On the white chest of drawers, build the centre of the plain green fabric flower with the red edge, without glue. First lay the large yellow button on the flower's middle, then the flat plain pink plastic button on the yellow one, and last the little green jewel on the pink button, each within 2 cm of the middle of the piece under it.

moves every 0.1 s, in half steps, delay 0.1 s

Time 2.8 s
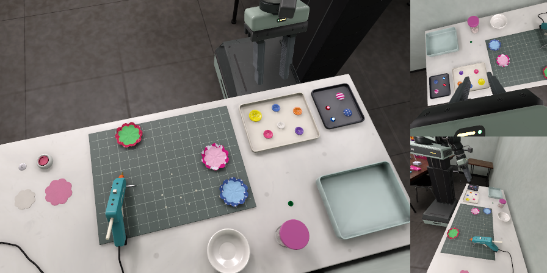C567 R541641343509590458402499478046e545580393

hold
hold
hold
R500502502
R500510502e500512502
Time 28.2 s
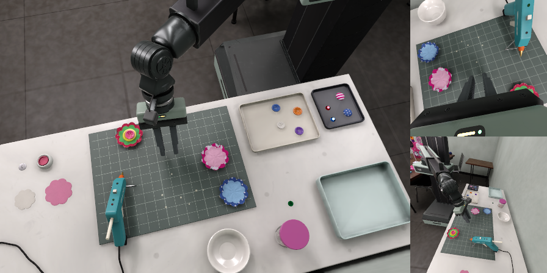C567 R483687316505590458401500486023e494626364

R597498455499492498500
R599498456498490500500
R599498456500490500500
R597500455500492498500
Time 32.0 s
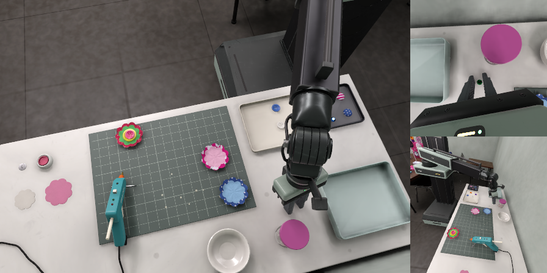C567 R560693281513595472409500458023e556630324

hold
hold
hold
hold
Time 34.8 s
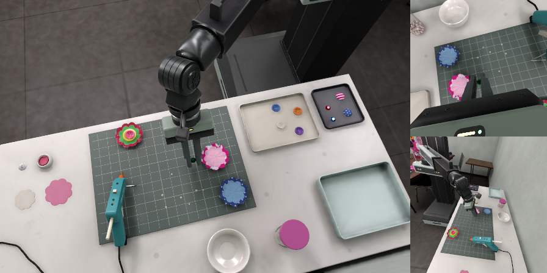C567 R494687310508591460402500480013e504625357

R403502543500510502500
R401502544500512502500
R401500544500510500500
R403498545500510500500
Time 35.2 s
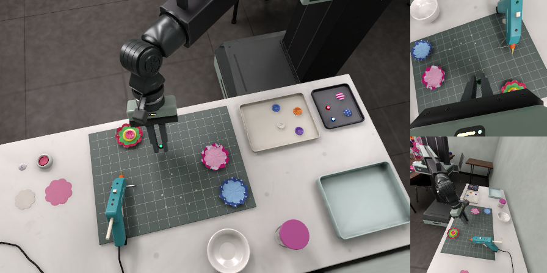C567 R472687320505591460401500488013e487626365

R407500544501510502500
R426504534508508502500
R450508521510504502500
R475506510508502502500
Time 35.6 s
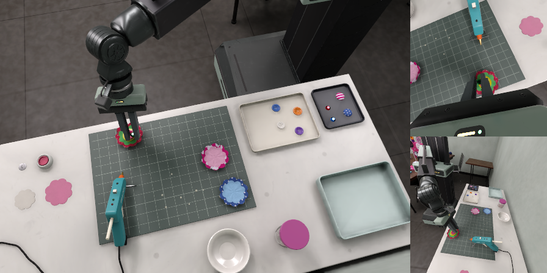C567 R454687328503592462400500494013e471625371

hold
hold
hold
R500504498508500500500
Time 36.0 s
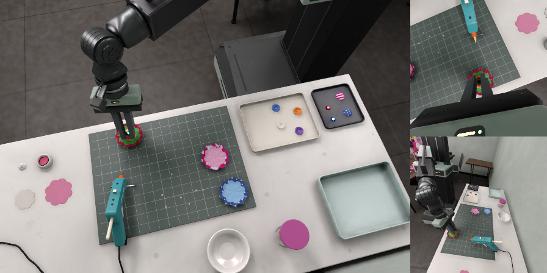C567 R452688329502593464400500495013e469625371

R500510498514500501500
R500510498512500501500
R500506498508500500537
hold
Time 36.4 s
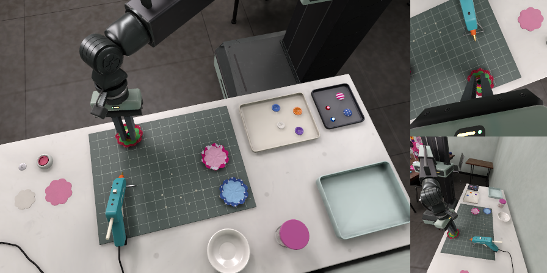C567 R452690329501596471400500495013e469625366

hold
hold
hold
hold
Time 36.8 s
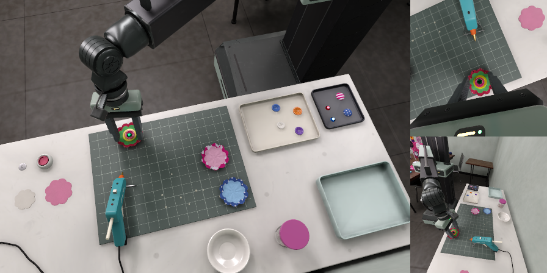C567 R452690329501596472400500495050e469625365

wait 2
R500496500
R500484500e500484502
R500468500e500468502
R500452500e501460504
R500444500e502456509
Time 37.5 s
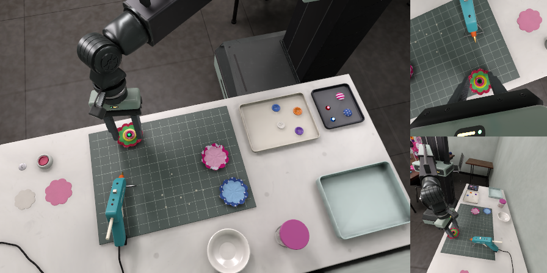C567 R452686328501596472400500495050e469622365

R500442500e502456509
R502444500e501456506
R502446500e501456502
R500446500e500456500
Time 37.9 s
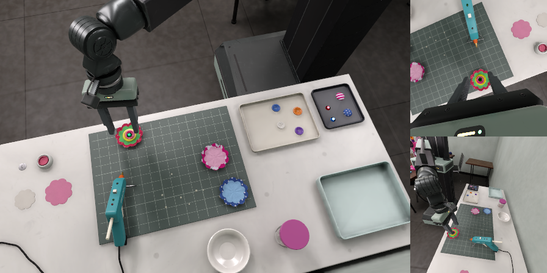C567 R452676329501596471400500495050e469612366

R500454500e499456496
R500470500e499468494
hold
hold
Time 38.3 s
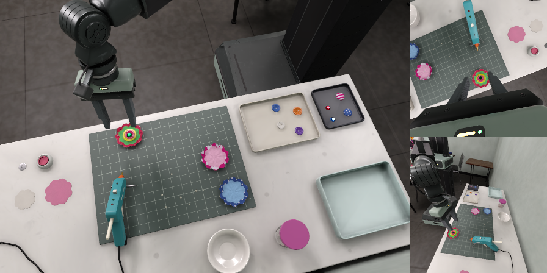C567 R452667329501596472400500495050e469603365

hold
hold
hold
hold
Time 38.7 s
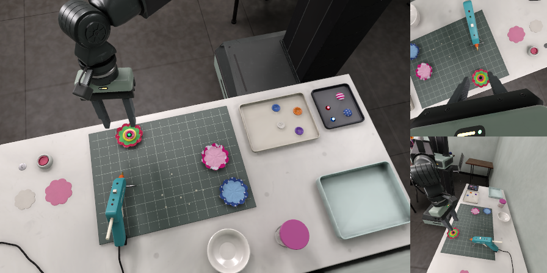C567 R452667329501596472400500495050e469603365

hold
hold
hold
hold
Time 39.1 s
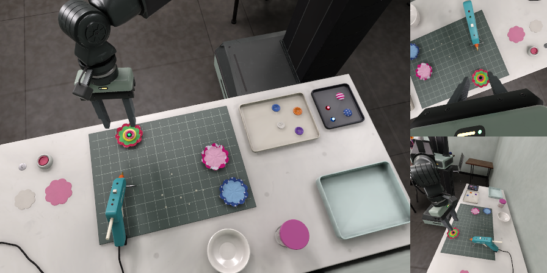C567 R452667329501596472400500495050e469603365

hold
hold
hold
hold
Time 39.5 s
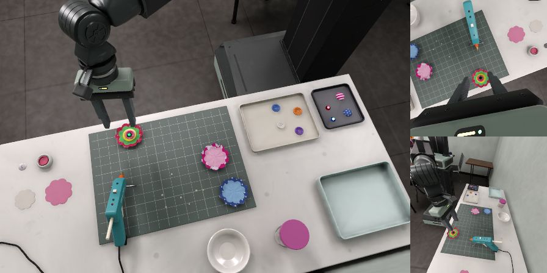C567 R452667329501596472400500495050e469603365

done
